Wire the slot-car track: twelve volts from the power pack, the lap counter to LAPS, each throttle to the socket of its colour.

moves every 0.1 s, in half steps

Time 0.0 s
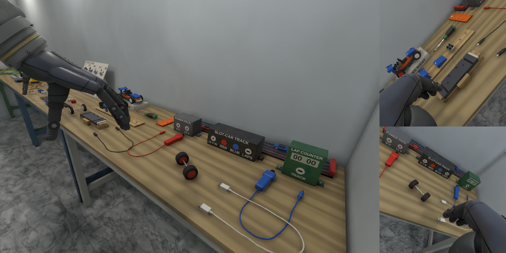C524 R458539325500600500582500558096t515488623i521606624m504606625r487607622l472604602e432533246 L326557460500600500418500442096t515512623i521394624m504394625r487393622l472396602e275554394

R499498497 L499498497
B502500501
B507500503
B514500506
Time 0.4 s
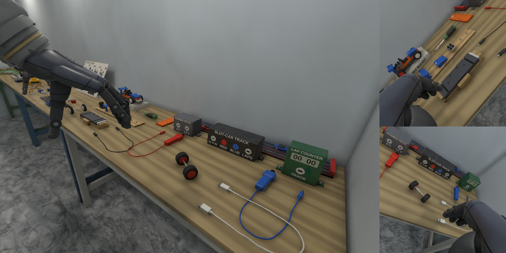C524 R459539327500600500581500558096t515488623i521606624m504606625r487607622l472604602e433533247 L325557460500600500419500442096t515512623i521394624m504394625r487393622l472396602e276554394

B522500508
B529499511
B535499514
B540500516
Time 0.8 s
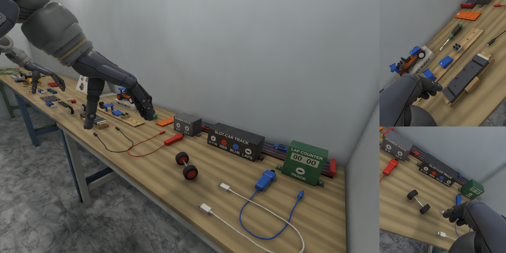C524 R469539340500600500579500561096t515488623i521606624m504606625r487607622l472604602e444533258 L331557469500600500421500439096t515512623i521394624m504394625r487393622l472396602e282554400

B545500518
B550500520
B553499521
B556500522
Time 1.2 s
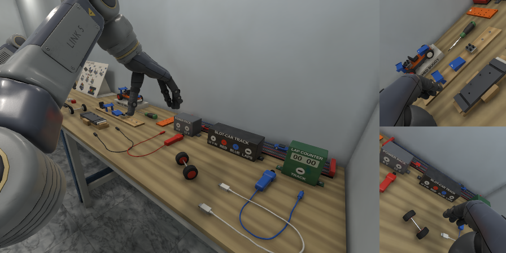C524 R483539362500600500575500566096t515488623i521606624m504606625r487607622l472604602e463533277 L338558482500600500425500434096t515512623i521394624m504394625r487393622l472396602e293554410

B557500523
B558500523
B558499523
B558500523
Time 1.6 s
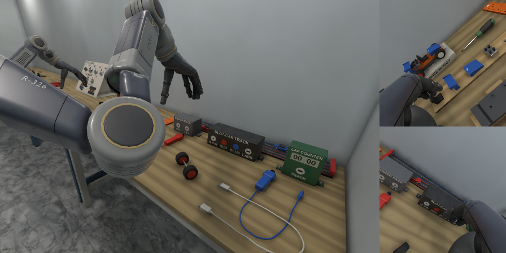C524 R498539389500600500570500571096t515488623i521606624m504606625r487607622l472604602e484533303 L344557498500600500430500429096t515512623i521394624m504394625r487393622l472396602e305554422

B556500522
R499500497 B554500521
B550499520
B545499518
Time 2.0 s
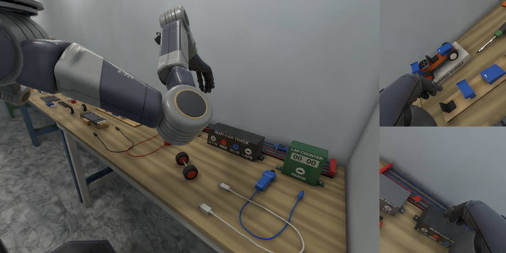C524 R510539414500600500566500575096t515488623i521606624m504606625r487607622l472604602e502533327 L350558513500600500434500425096t515512623i521394624m504394625r487393622l472396602e315554435

B540500516
B535500514
B529500512
B522499509
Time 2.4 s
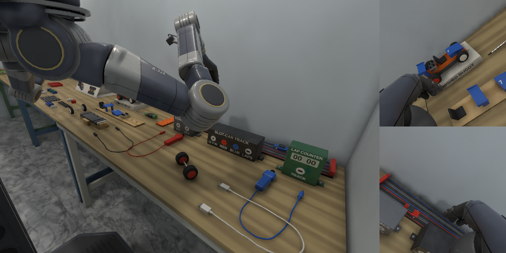C524 R516539428500600500563500578096t515488623i521606624m504606625r487607622l472604602e513533344 L352558521500600500437500422096t515512623i521394624m504394625r487393622l472396602e322554444

B515500506
B508500503
hold
hold
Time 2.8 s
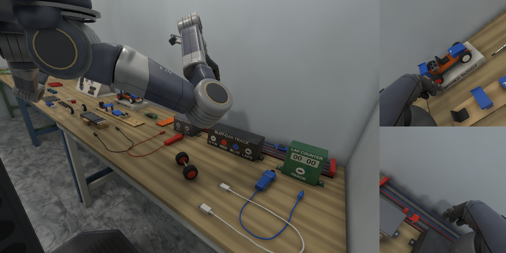C524 R518539433500600500562500578096t515488623i521606624m504606625r487607622l472604602e516533349 L353557524500600500438500422096t515512623i521394624m504394625r487393622l472396602e323554446

hold
hold
hold
hold
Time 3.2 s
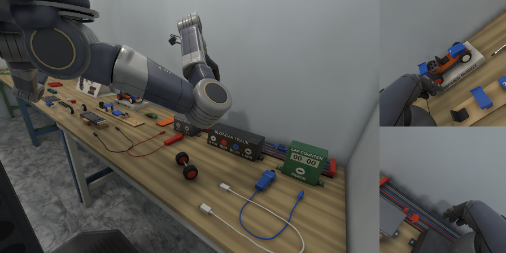C524 R518539433500600500562500578096t515488623i521606624m504606625r487607622l472604602e515533349 L353558524500600500438500422096t515512623i521394624m504394625r487393622l472396602e324554447

hold
hold
hold
Ri499500500m500493500r500499500
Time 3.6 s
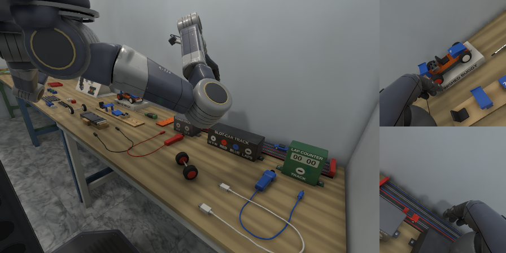C524 R518539433500600500562500578096t515488623i521606624m504606625r487607622l472604602e516533349 L353557524500600500438500422096t515512623i521394624m504394625r487393622l472396602e324554447

Ri497500500m500467494r500480501l501492504
Ri495500500m501444473r501448487l503463506
Ri495500500m502448457r502437457l507439486
Rm501471460r502457447l506446461
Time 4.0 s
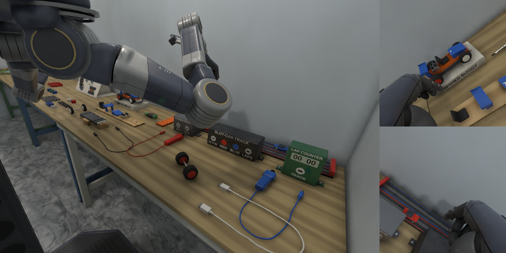C524 R518539433500600500562500578073t515488623i516605624m505547592r489545595l476552601e516533349 L353557524500600500438500422096t515512623i521394624m504394625r487393622l472396602e324554447

Rm501491478r502485460l505472455
Rm501497492r501498486l501496473
Rm500500495r500500498l500500491
Rm500501495r500500498
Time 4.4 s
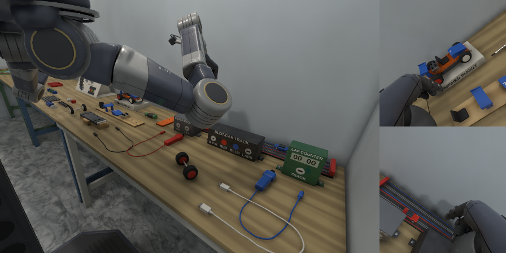C524 R518539433500600500562500578071t515488623i515605624m506543578r490539570l479539564e516533349 L353557524500600500438500422096t515512623i521394624m504394625r487393622l472396602e324554447

Rm500501497r500500498l500500498
R502502494t500505502i500490502r500501497l500500496
R506510483t500512501i500483498
R511520468501500503500t500511501i500484497
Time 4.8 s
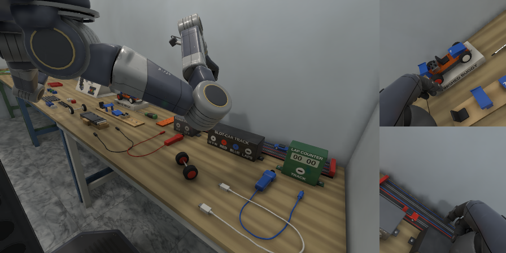C524 R519541431500600500562500578057t515496625i515591624m506544575r490540566l479539560e515534347 L353558524500600500438500422096t515512623i521394624m504394625r487393622l472396602e324554447

R517532449504500506500t500511499i500487489
R523542432504500506500t500510494i501488484
R527550420504500506500t500512487i501489487
R530556415504500506500t500512484i501490493e454558417
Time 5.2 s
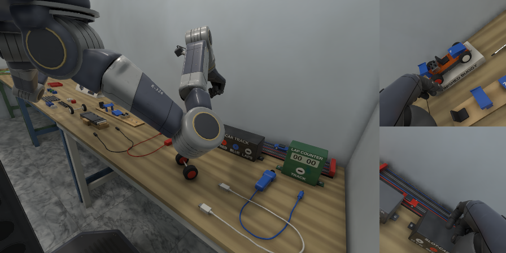C524 R524551416495600503562500578034t516511616i516576608m506544575r490541566l479539560e510545333 L353557524500600500438500422096t515512623i521394624m504394625r487393622l472396602e324554447

R531558413506500506500t501510488i501491499e444556416
R531558413506500506500t501512493i500495500
R531556413504500506500t501510497i500496500
R531556413504500506500t500503499i501495499m500500499
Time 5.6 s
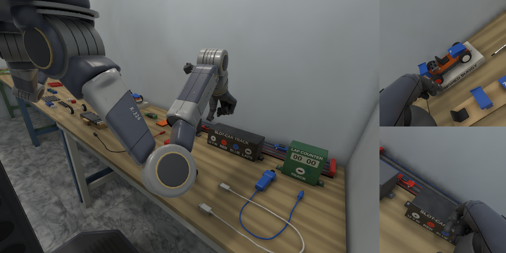C524 R530562400491599507562500578019t517522607i517569608m506544574r490541566l479539560e496557317 L353557524500600500438500422096t515512623i521394624m504394625r487393622l472396602e324554447

R531558413504500508500t500507498i502487495m500500497r500500498l500501498
R531558413504500508500t500499500i500499500m501500500r500499500l500501500
R531558413504500506500t501502500i500501501m500500501e440524472
R531558413504500506500i499507503r500500501
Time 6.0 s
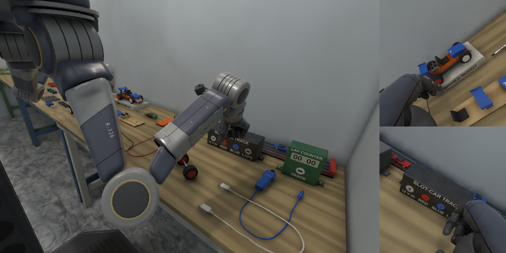C524 R537576379486598512562500578014t517525606i518565607m507544574r490540566l478540559e481565310 L353557524500600500438500422096t515512623i521394624m504394625r487393622l472396602e324554447

R531558413504500506500
R530556415504500506500e465522509
R525550424504500506500l501499500e475524525
R522544436503498505500e487518527
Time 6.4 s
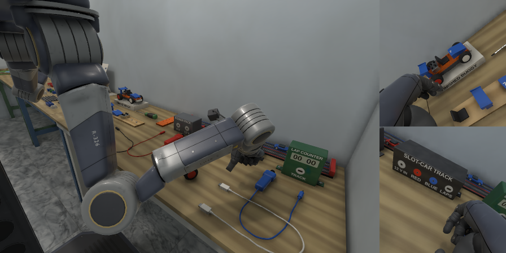C524 R543588362481597516562500578015t517526606i517568608m506544574r490540566l479539560e472570311 L353557524500600500438500422096t515512623i521394624m504394625r487393622l472396602e324554447

R516532453501498503500e496510520
R511520468501500503500e499504508
R506510483
hold
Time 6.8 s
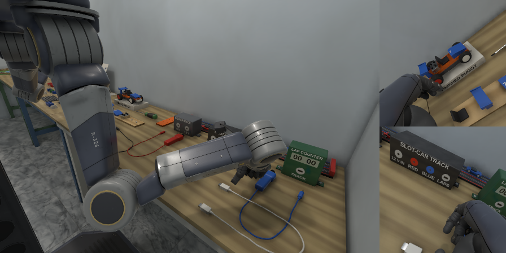C524 R545592357479596516562500579015t517526606i517568608m506544574r490540566l479539560e472571313 L353557524500600500438500422096t515512623i521394624m504394625r487393622l472396602e324554447

R498498499
hold
R498502499
R494512498
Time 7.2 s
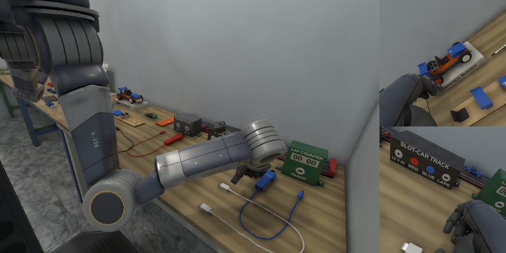C524 R545592357480597516562500579015t517526606i517568608m506544574r490540566l479539560e472571313 L353557524500600500438500422096t515512623i521394624m504394625r487393622l472396602e324554447

R488524498e483514520
R481538500e472522533
R478548501
R484548499
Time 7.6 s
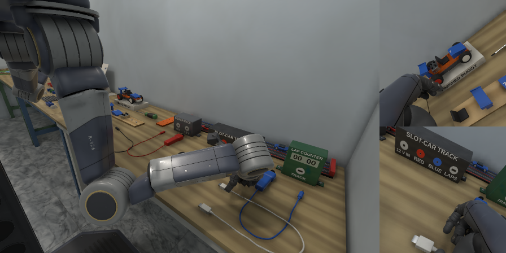C524 R541601357480597516562500578015t517526606i517568608m506544574r490540566l479539560e466575319 L353557524500600500438500422096t515512623i521394624m504394625r487393622l472396602e324554447

R491542497e480512527
R496534499
R498524499
hold
